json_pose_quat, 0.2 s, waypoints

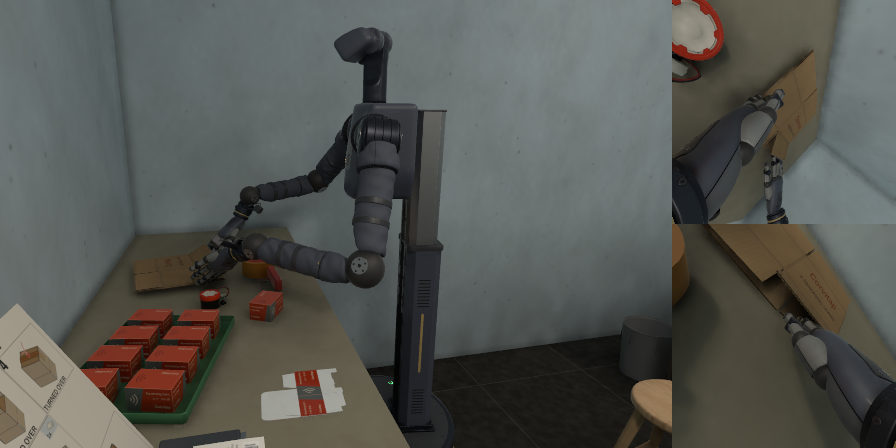R 516 -213 807, -12 -8 -99, 85 51 -14, 29, tips 55 104 74, 27 144 97, 1 152 104, -18 147 96, -40 124 84. L 549 76 926, 54 -81 23, -43 -4 90, 31, tips 55 -104 74, 26 -141 100, 7 -158 96, -16 -149 93, -40 -122 87. Base. Camera 255 1363 1320, -7 -97 -25, -100 7 1
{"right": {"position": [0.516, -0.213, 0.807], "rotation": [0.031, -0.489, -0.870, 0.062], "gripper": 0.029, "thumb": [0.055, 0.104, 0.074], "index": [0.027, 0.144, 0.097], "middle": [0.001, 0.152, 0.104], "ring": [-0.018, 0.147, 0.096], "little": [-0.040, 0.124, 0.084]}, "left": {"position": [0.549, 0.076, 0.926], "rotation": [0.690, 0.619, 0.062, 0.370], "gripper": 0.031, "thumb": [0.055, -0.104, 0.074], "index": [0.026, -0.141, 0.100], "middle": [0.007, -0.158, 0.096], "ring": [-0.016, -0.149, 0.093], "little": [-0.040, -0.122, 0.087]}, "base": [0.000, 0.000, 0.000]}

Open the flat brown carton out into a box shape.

{"right": {"position": [0.509, -0.215, 0.795], "rotation": [0.054, -0.483, -0.869, 0.092], "gripper": 0.015, "thumb": [0.056, 0.104, 0.074], "index": [0.027, 0.143, 0.097], "middle": [0.006, 0.132, 0.119], "ring": [-0.018, 0.146, 0.098]}, "left": {"position": [0.554, 0.061, 0.950], "rotation": [0.684, 0.630, 0.061, 0.364], "gripper": 0.028, "thumb": [0.056, -0.104, 0.075], "index": [0.027, -0.142, 0.098], "middle": [0.003, -0.152, 0.104], "ring": [-0.018, -0.146, 0.096], "little": [-0.040, -0.123, 0.084]}, "base": [0.000, 0.000, -0.001]}
